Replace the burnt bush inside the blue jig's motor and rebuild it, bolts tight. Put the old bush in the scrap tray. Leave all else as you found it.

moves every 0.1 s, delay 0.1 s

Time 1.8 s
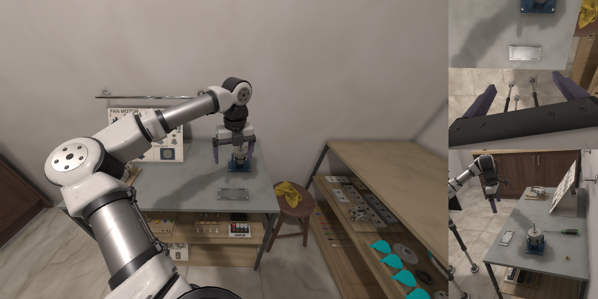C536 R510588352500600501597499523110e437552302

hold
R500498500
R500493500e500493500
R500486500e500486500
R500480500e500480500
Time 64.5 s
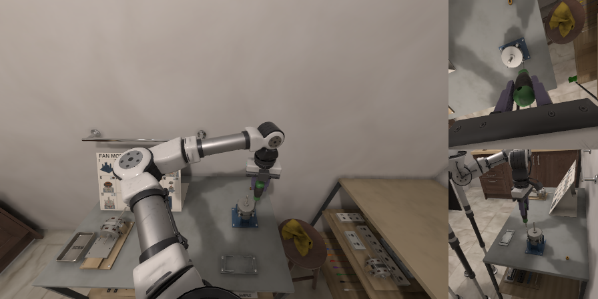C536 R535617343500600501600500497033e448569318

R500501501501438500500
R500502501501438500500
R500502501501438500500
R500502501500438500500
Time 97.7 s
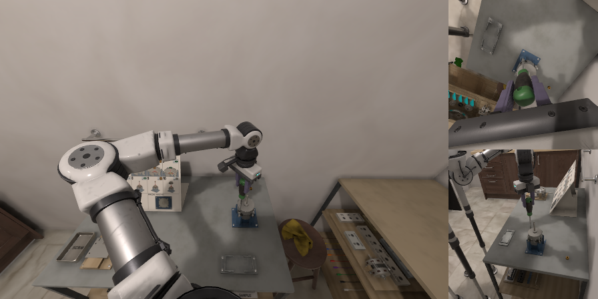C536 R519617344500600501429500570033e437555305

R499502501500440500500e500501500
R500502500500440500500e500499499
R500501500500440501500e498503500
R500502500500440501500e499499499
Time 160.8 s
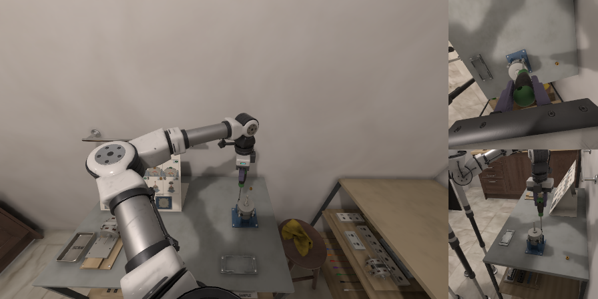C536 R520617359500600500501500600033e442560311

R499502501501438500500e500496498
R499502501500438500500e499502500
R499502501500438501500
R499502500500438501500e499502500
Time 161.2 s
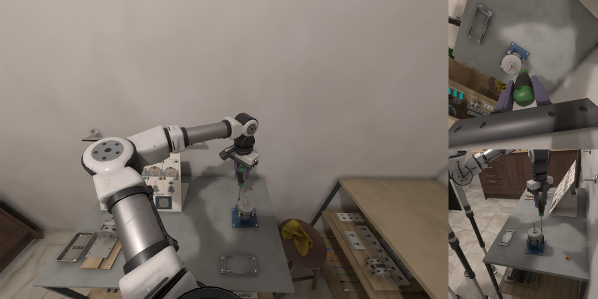C536 R520616359501600500422501563033e443557310

R499502500501438501500
R499502500500438501500e499502500
R499502500500438501500e499502500
R499502500500438501500
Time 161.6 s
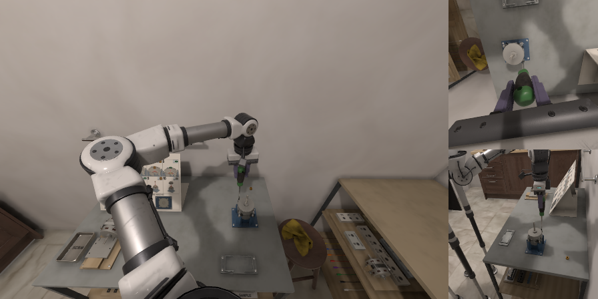C536 R519616359501600500402501478033e443556310

R499501500500442501500e499502500
R500497500500463501500e498508502
R500494500500490501500
R500494500500522500500
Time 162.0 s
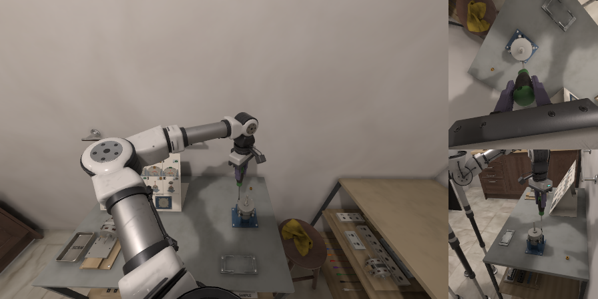C536 R519615359500600500436500423033e442557310

R500496500500548499500
R500499501500560499500
R500500501500562500500e499509503
R501500500501562500500
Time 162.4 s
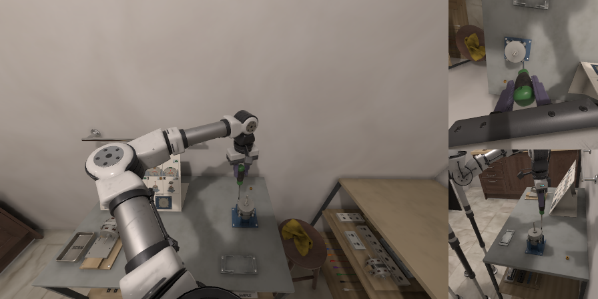C536 R519614359501600500402501480033e442561311

R501500500501562500500
R501500500500562500500
R501500500499562500500
R501500500499562500500
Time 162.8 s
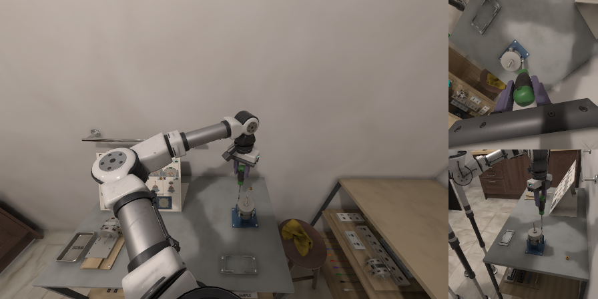C536 R519615359500600501423500564033e442565312

R501500500500562500500
R501500500500561499500
R500500499500561500500
R500500499500562500500e499499499
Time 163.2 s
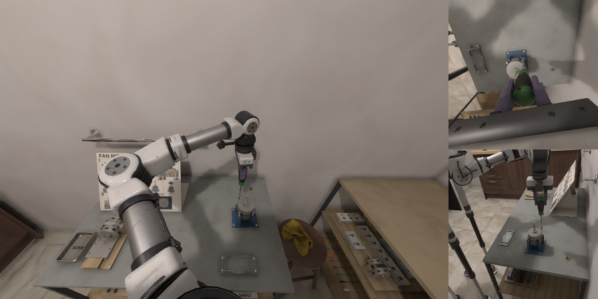C536 R520615359500600500502500600033e442570314

R500500499500562500500e500496499
R500499500500562500500
R500500500500562500500
R500500500500562500500e499498499
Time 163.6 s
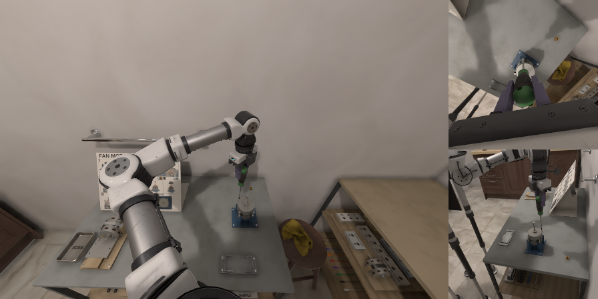C536 R520614359500600501579499561033e442571314

R499500499499562500500e498492497
R499499499500562500500
R500500499500562500500
R500502500500562500500
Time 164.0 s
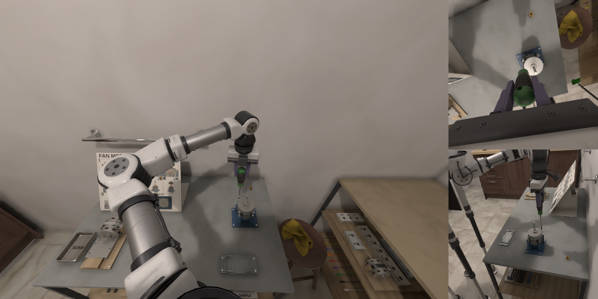C536 R520614359501600501597500476033e441571314

R500504500500558500500
R500505500500537500500
R500504499500514500500
R500503500
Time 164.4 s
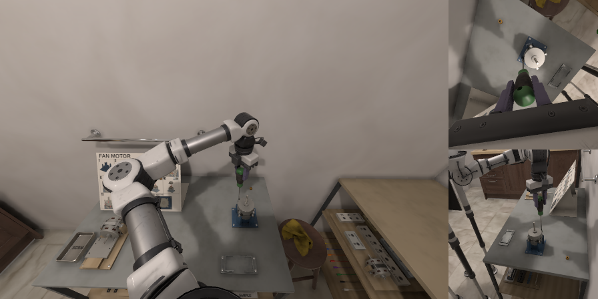C536 R519616359500600500562500421033e442575314

R500502500
R500502500500500500500
R500502500
R500502500500496500500
R500502501500475500500
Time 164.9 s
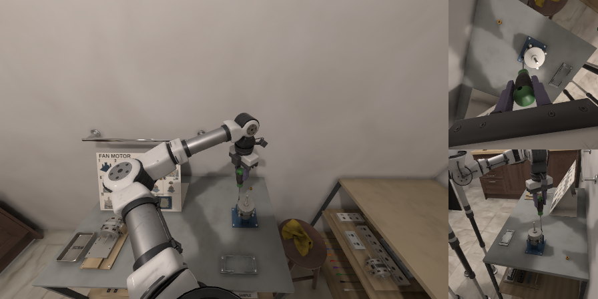C536 R519616359500600501561501421033e442575314

R500501501500452500500
R500501501500440500500
R501501500500438500500
R501501500500438500500
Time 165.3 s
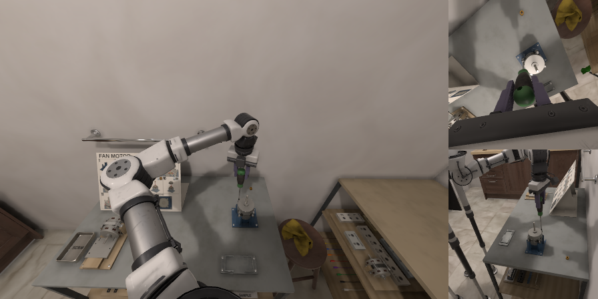C536 R520616359500600500597500477033e442572314

R501501501500438500500
R500501501500438500500
R500501501501438500500
R500501501501438500500
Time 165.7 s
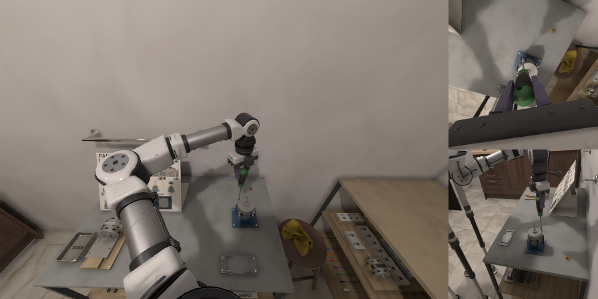C536 R520616359500600500579500561033e442567313

R500501501501438500500
R500501501500438500500
R499501501500438500500
R499501501501438500500e501488496
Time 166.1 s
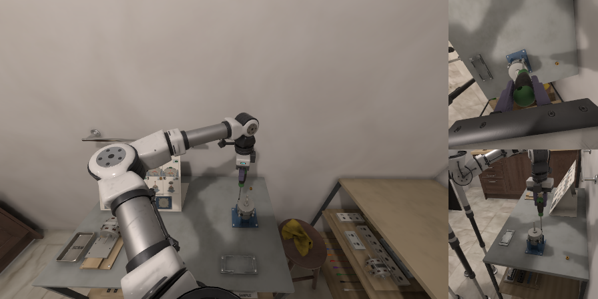C536 R520616359500600500501500600033e442562312

R499501501501438501500
R499501501500438501500
R499501501500438501500e500497499
R499501500501438501500e499501500
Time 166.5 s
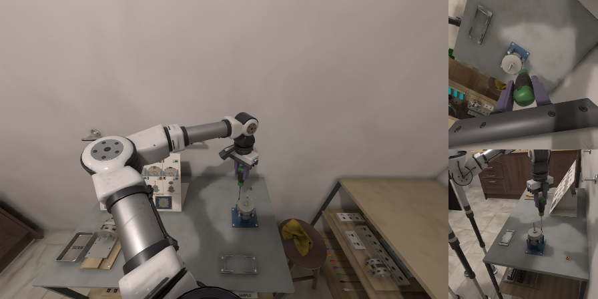C536 R519616359501600500423501563033e443556310

R499501500501438501500e500498499
R499501500500438501500e499500499
R499501500500438501500
R500501500500438501500e499501500
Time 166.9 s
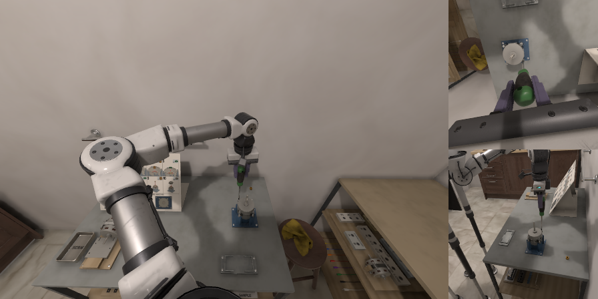C536 R519616359501600500402501479033e442556310

R500501499500438501500e499503501
R500501499500439501500e499503501
R500501499500440500500e499502500
R500501499500441500500
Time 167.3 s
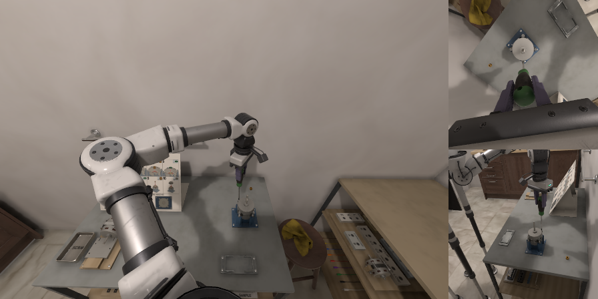C536 R519616359500600501455501411033e442556310

R500501500500445500500e502490497
R500501500500464501500
hold
R500501500500498500500
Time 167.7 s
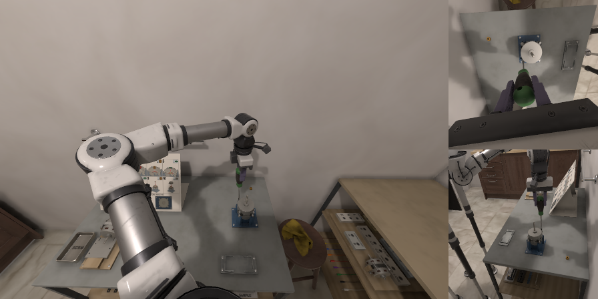C536 R519616359500600501517501401033e443553309

R500501500500500500500
hold
R500500500
R500494500
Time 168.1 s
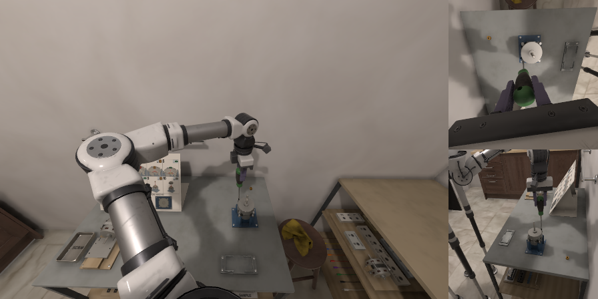C536 R519616359500600501518501402033e443553309

R499487499500504500500
R495484493500523500500
R491485486500544500500
R490491478500555500500
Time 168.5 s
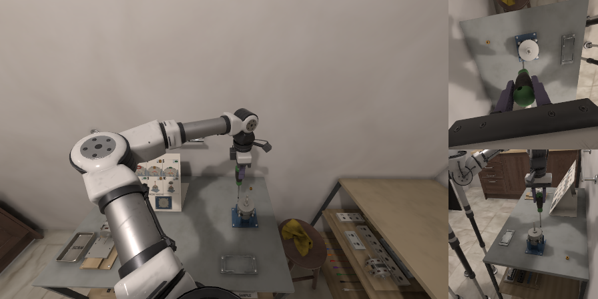C536 R518611357500600501496501400033e442552307

R491497472500557500500e481519491
R495500468499557500500
R500501467499557500500
R502504469500557500500
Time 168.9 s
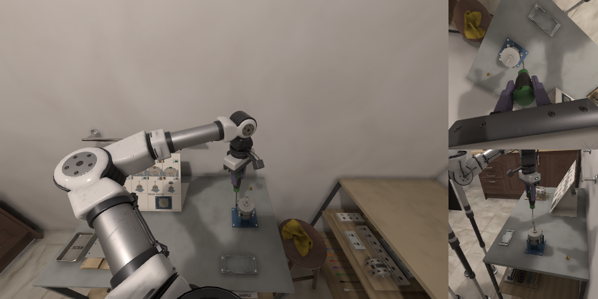C536 R515610345500600501424501435033e435558303

R502509474500557499500
R499518484498557497500
R496525493496557494500
R494529497496556492500e489547497
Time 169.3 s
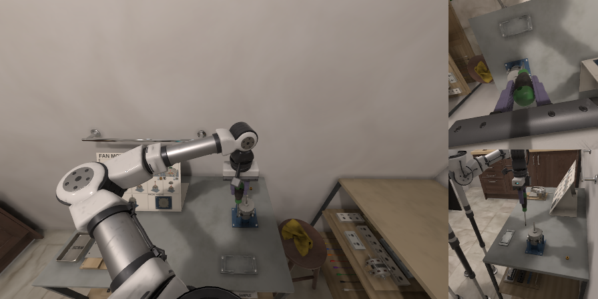C536 R515615336503600499401503512033e431568303

R493529499497556491500
R493529499499557490500
R494528500500557489500
R494526500501556487500e494527490
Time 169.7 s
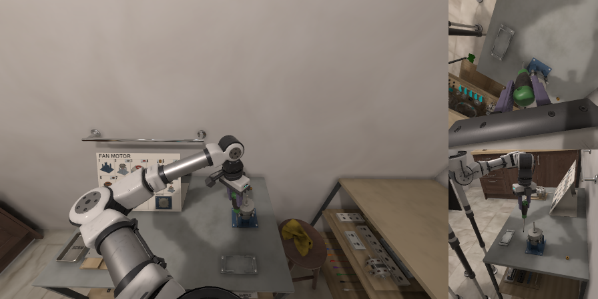C536 R512628335511599490442515580033e427586301

R494524501502556486500e494517490
R494522501504555485500
R494519501505555484500
R496515500507555485500
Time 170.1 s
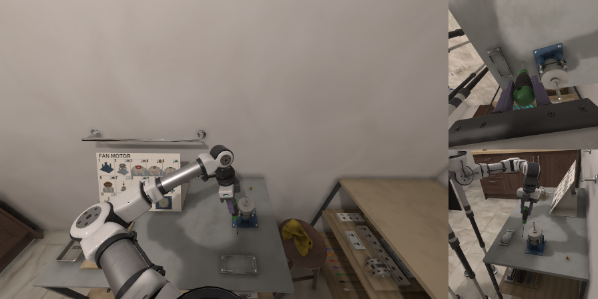C536 R509638336519596481521515597033e425596297

R498511498509551488500
R500508497507533493500
R500506499
R500504500
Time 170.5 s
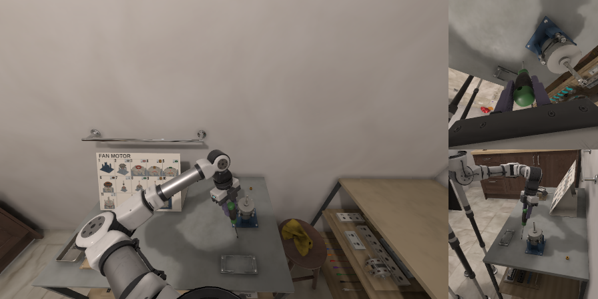C536 R509642335520596479573500569033e425604295

R500501500500500500500
hold
hold
R487509514503500503508
R474518528507500506500
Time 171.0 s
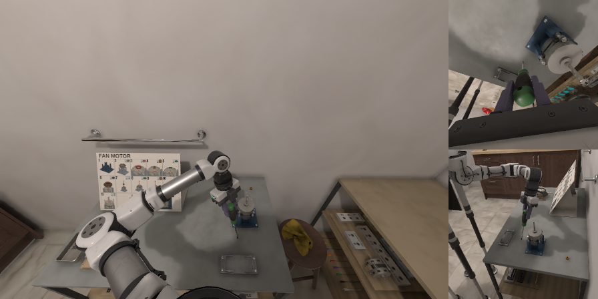C536 R509643335520596479573500569033e425605295

R469526533508500508500
R472529530509500508500
R475530526509500508508
R478532522509500508500
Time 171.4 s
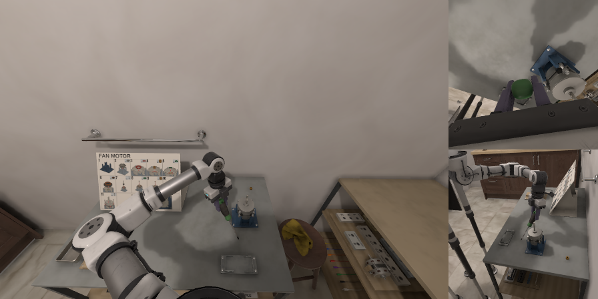C536 R498652347512599488573500568032e424604293

R482533519508500507500
R485534516506500506500e502511498
R488533512504500504500e503514498
R491532509
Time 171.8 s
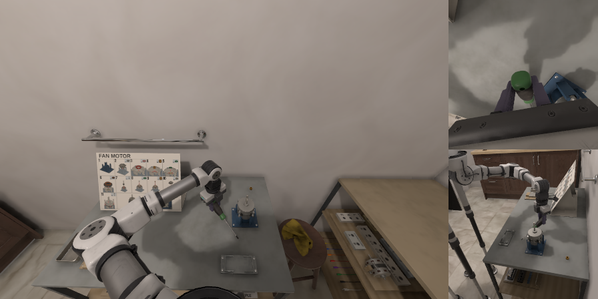C536 R490666355502600499573499568032e424607292

R493530507
R495528505
R498518503
hold
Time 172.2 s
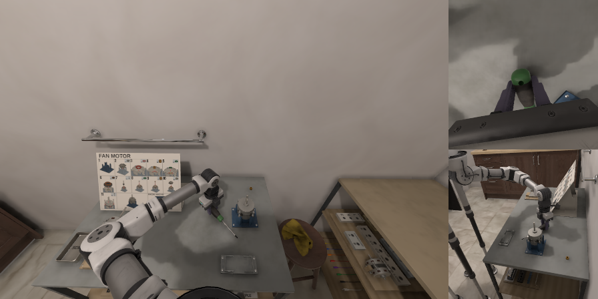C536 R487679358500600500573500568032e425612291

R500501500
hold
R500501500500500500514
hold
hold
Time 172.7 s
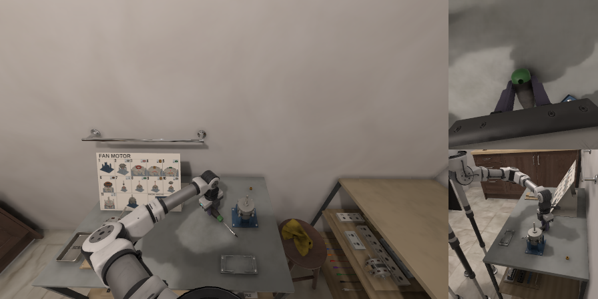C536 R487680359500600501573500568032e425612292

hold
R500496499
R500478499
R501459500500499500540e496484502
